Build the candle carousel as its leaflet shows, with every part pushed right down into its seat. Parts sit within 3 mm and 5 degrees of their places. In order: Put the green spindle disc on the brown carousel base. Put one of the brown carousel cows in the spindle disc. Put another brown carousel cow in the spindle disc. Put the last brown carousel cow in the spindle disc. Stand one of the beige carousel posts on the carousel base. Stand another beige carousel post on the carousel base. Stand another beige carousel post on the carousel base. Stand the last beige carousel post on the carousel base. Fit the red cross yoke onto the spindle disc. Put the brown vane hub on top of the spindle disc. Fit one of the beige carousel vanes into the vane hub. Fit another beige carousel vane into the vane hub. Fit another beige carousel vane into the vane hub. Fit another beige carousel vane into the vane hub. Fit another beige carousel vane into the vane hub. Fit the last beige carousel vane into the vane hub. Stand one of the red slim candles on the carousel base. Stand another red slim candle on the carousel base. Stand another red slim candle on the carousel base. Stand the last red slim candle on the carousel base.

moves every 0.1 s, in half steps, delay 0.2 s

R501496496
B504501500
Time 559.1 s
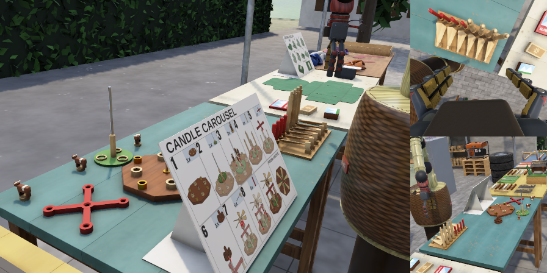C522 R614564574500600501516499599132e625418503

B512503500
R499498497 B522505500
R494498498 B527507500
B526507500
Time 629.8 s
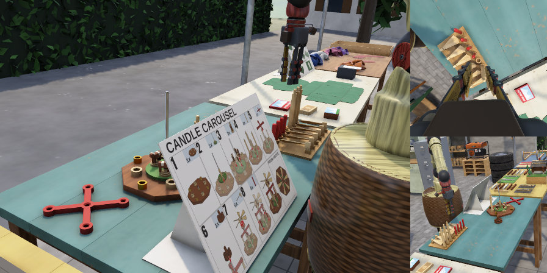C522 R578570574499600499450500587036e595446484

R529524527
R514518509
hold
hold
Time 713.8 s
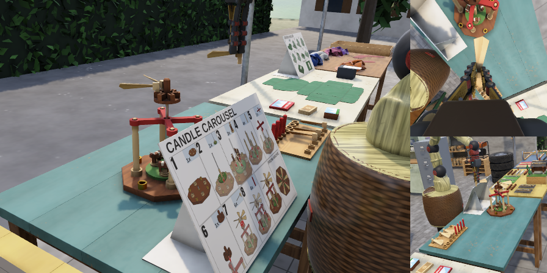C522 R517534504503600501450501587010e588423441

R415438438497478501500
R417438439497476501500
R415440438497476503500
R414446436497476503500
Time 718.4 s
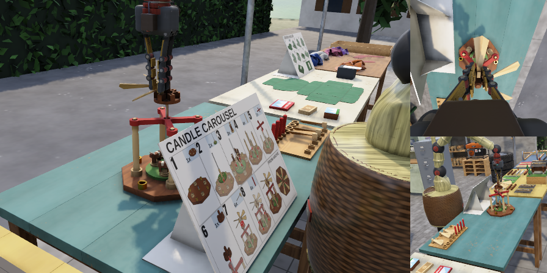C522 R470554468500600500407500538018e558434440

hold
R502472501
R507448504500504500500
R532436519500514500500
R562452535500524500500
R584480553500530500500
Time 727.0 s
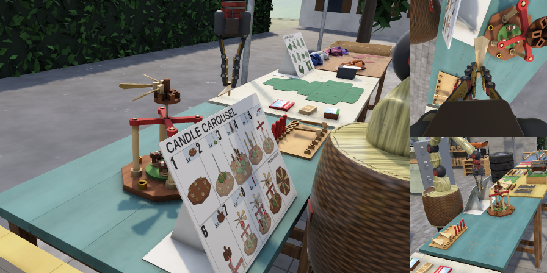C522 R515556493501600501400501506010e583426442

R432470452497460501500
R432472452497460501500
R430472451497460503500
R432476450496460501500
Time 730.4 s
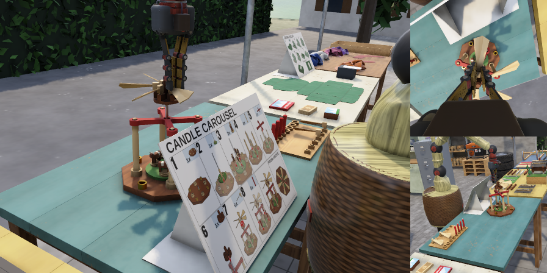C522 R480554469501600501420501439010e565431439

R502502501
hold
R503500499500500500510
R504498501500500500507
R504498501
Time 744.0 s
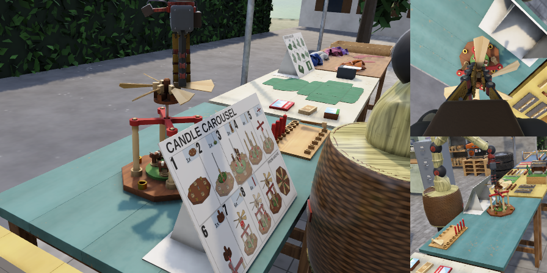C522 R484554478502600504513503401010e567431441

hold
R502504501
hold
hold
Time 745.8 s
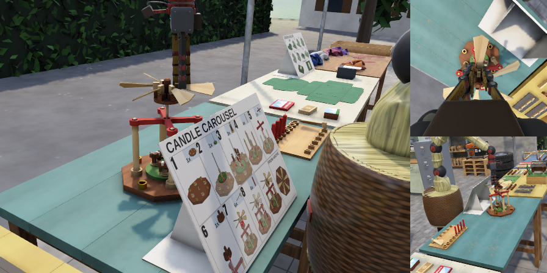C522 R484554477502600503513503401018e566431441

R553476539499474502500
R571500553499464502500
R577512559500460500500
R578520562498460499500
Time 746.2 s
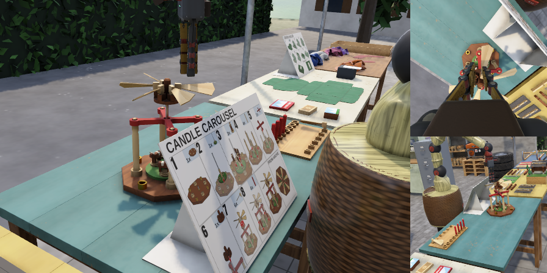C522 R491547483500600503525503403018e573428440

R578522562498460499500
R579524560500460500500
R578524558499458502500
R578524556499458502500
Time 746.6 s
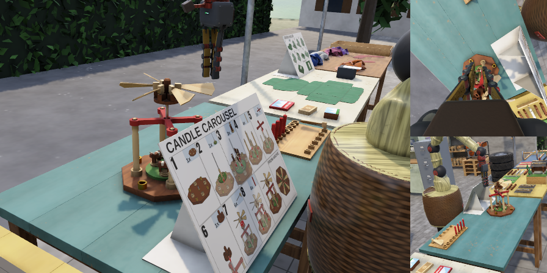C522 R506552496499600502551502414018e579427443

R578526558500460500500
R578526558500460500500
R577524559500458500500
R578524558500458500500
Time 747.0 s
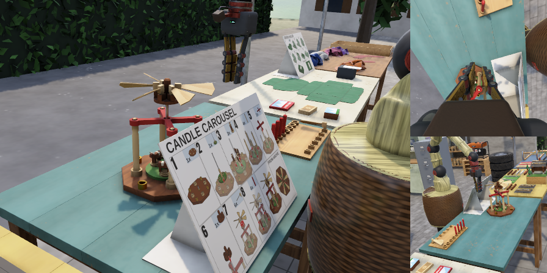C522 R522557508497600501573503432018e584427446

R578524558501460498500
R578526556499460497500
R578526558498460499500
R576526557500458500500
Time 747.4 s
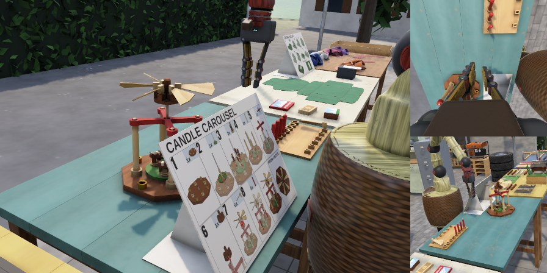C522 R537563520497600499590503456018e586429453

R575524559500458500509
R576524557501460498500
R578524558501460498500
R578524558501458498500
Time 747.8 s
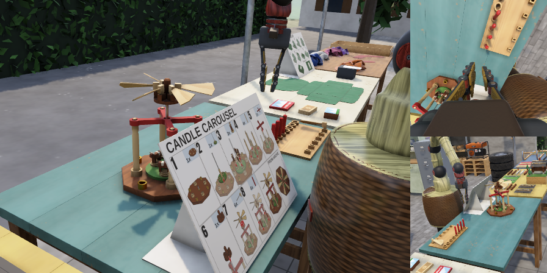C522 R553569533497600496599503483018e589432462

R578524558501458498500
R578524558501460498500
R575524559501460498500
R575524559501460498500
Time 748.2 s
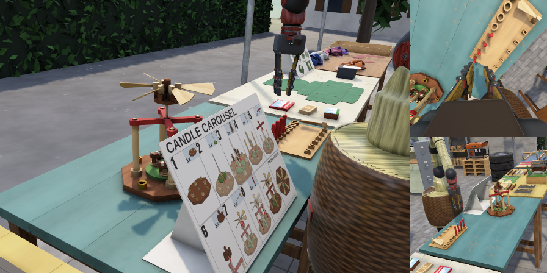C522 R568574545498600495599502512027e592436472

R575524559501458498500
R578524558501458498500
R578524558499458497500
R578524558499460497500
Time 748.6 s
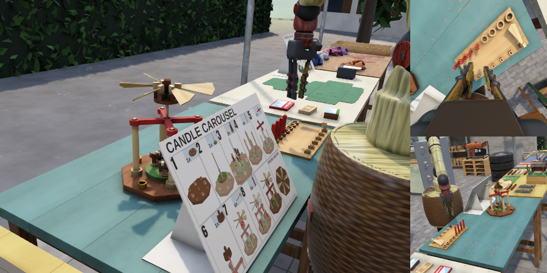C522 R584580557500600494592502539027e596441482

R577526559501460498500
R575526559503460499500
R575528559501458498500
R574532556501458496500
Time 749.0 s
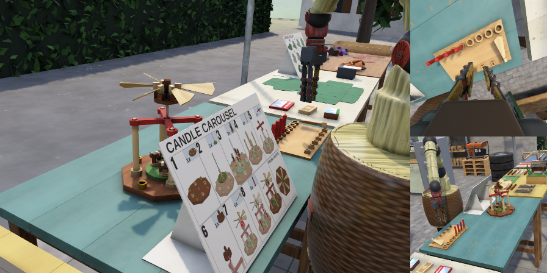C522 R599586570503600493577502564027e602449493

R571538553501460496500
R552550540503462499500
R534560524503464499500
R516560508503472499500
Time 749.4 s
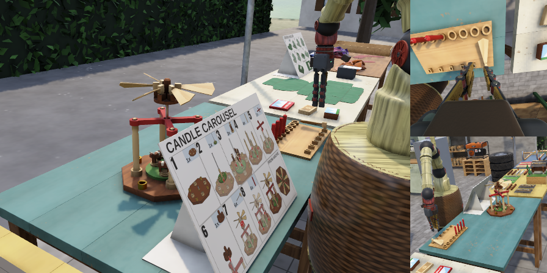C522 R614593581506600494556502583027e608457503

R506546500503482499500
R501524498503490499500
R499508496
hold
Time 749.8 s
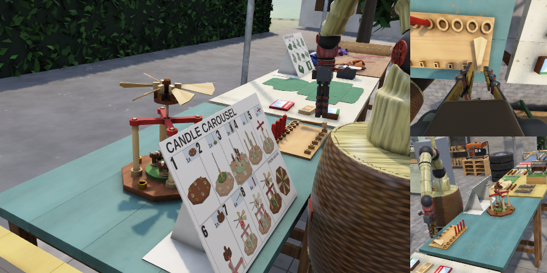C522 R617605584507600495541501591027e610465508

hold
hold
R503512499
R505526497501500498474
R506532496
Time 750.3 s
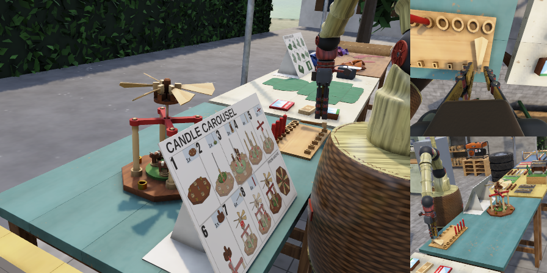C522 R617605583508600496540500592027e610466509

R503522497
R501510496
hold
R503496499
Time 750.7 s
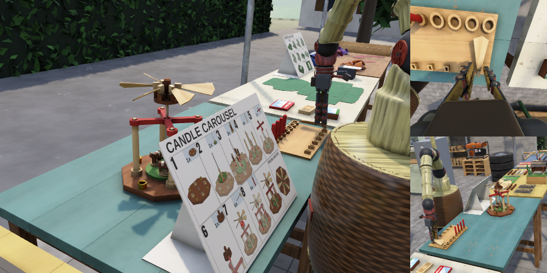C522 R617611583509600496540500592026e610469511

hold
hold
hold
hold
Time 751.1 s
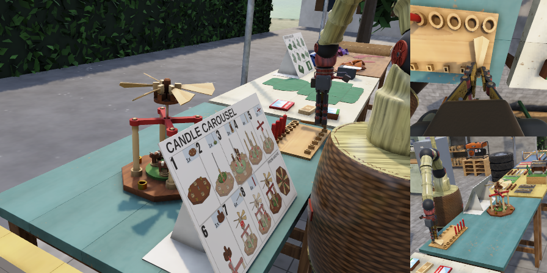C522 R618612583508600496540500592011e610469511

hold
R499472497500502500500
R491446495500504500500
R466430480502512501500
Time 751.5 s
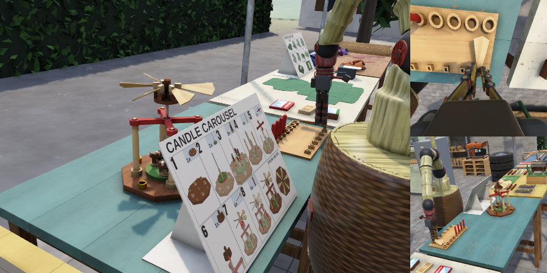C522 R618612583508600496540500592010e610469511

R439434456499522502500
R420440442499528502500
R413446437499528502500
R411454437499528502500
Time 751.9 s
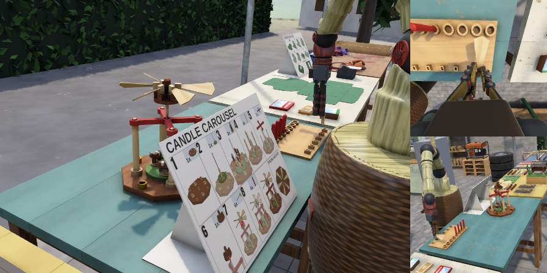C522 R611601580508600497547499588010e607461504

R411456437499530502500
R412458435499530502500
R411458432501530503500
R410458434501530504500
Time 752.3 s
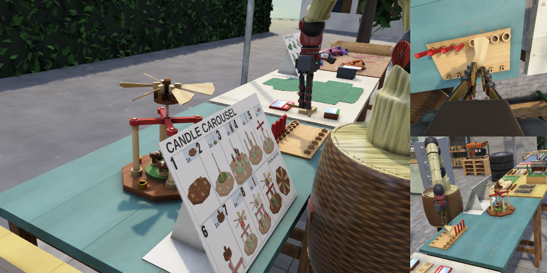C522 R593591567506600496564499577010e599451494

R410456434501530504500
R410458434499530504500
R410458434499530502500
R410458434499530502500
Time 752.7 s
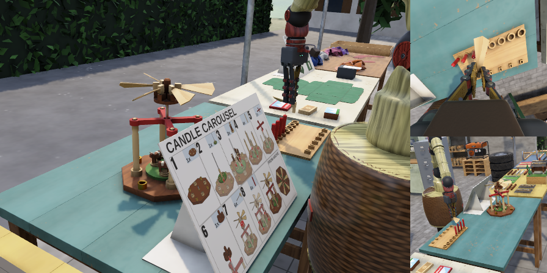C522 R575583554504600496579499562010e592443482

R410458434501530503500
R410458434501530503500
R410458434501528503500
R410458436501528503500
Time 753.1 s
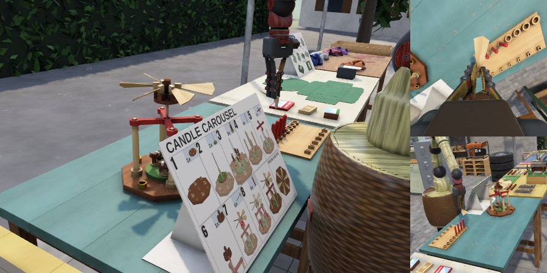C522 R557575541503600497590499544010e587437471

R410458436501530503500
R410458434499530502500
R410458434499530502500
R410458434501530503500
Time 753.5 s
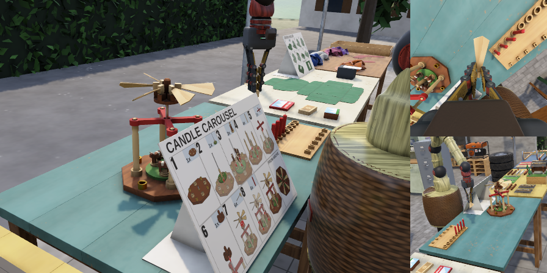C522 R538567528501600498597499525010e583433461

R408456436501530503500
R410458434501530503500
R408458434502530501500
R410458434500530500500
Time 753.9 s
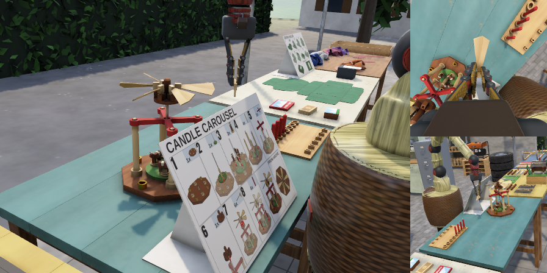C522 R520559515500600499600500505010e579430453

R408458436501528503500
R410462436501528503500
R410462434502528501500
R417470439500528500500
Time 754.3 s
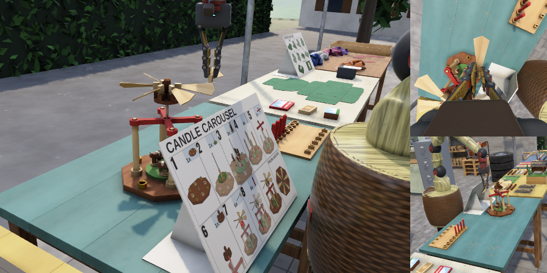C522 R501552502500600500599500484010e574429448

R427480446500524500500
R446494461499518502500
R465504473501512503500
R485508487
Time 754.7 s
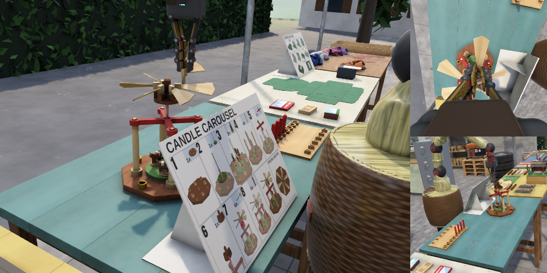C522 R484546490501600502594499466010e567430445

R497502495499502502500
hold
R502496501
hold
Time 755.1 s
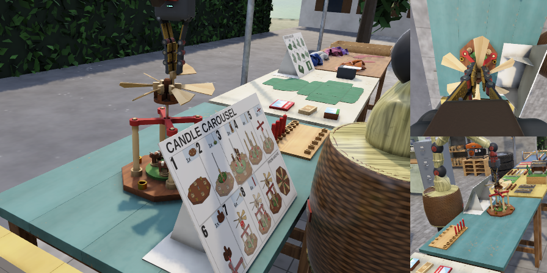C522 R479547486500600502592500461010e564431444

hold
R503506499
R504512499501500503500
R504514499
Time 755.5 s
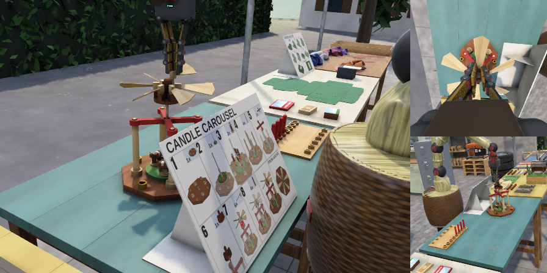C522 R479547486500600501592500461010e564431444

R503508499
R503510499
R503512499
R503514499
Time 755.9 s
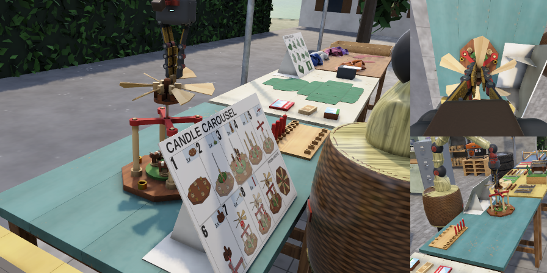C522 R479550486499600502592501461010e564432445

R502512501
R503510499
R503506499
Re492516504
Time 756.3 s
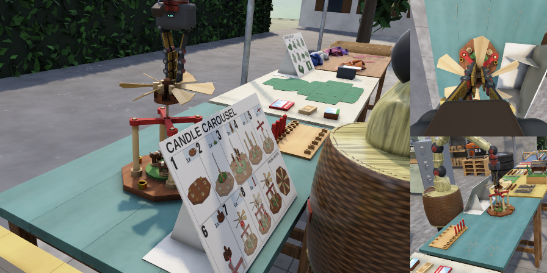C522 R479553486499600502592501461010e563433445

hold
hold
hold
R504500499500500500510
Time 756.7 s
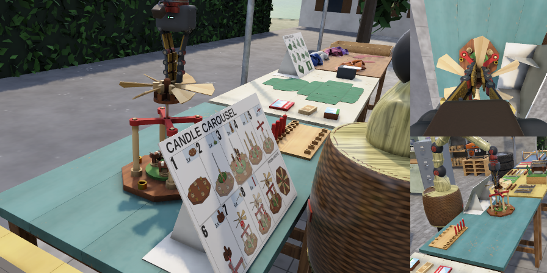C522 R479554486499600502592502461010e563433445

R505498497500500500507
hold
R504498499
hold
hold
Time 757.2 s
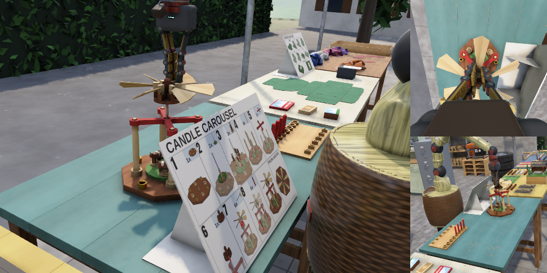C522 R479554486499600501592502461010e563433445

hold
hold
hold
R503472499
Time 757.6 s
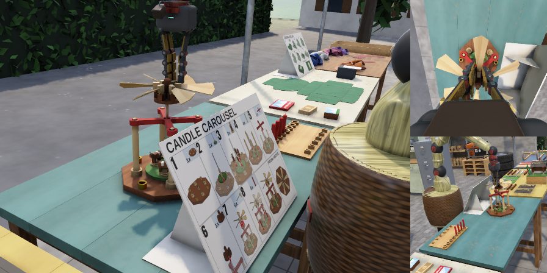C522 R480554486499600502592502461017e563433445

R506452502498498499500
R522452518495488503500
R542476533489476503500
R556498548484468505500
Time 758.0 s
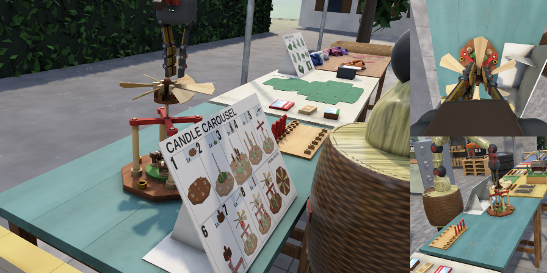C522 R480548486499600501592501462018e565432444

R562512554482464504500
R565520558480464502500
R564522555481464500500
R563522552483464501500
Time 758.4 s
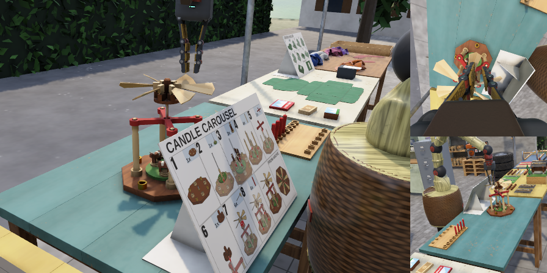C522 R491549496497599490599501484017e569431449

R563524551484464499500
R565524553484464499500
R565524553482464496500
R565524553483462494500
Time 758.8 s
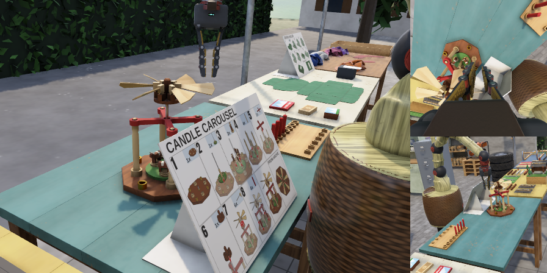C522 R503554508501597477600501509018e569434459

R563524551484462492513
R563526551484464492500
R563526551484464492500
R565526553486464491500
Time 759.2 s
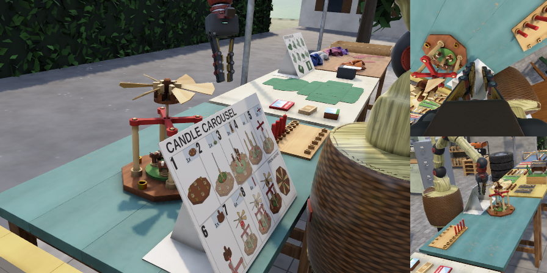C522 R516559519512593466594501534018e567441472

R563526552487464489500
R561530550487462489500
R561534550487462487500
R559538549487462487500
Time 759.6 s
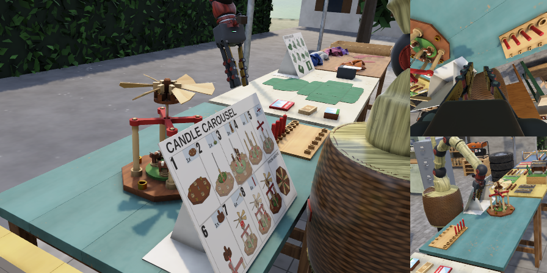C522 R529565531526588461583500556030e564449483

R556544546490464486500
R549556537491462484500
R537566527491462484500
R525574513492462485500
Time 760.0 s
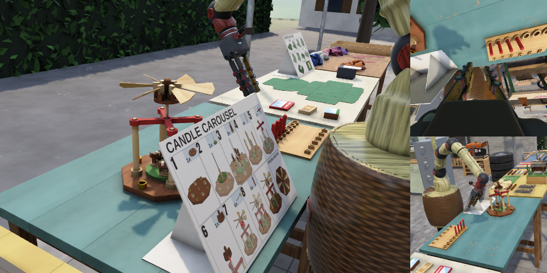C522 R540574541544581462566500576031e560460493

R521578501495462484500
R528576490495462484500
R536568487497464484500
R540552488497472489500
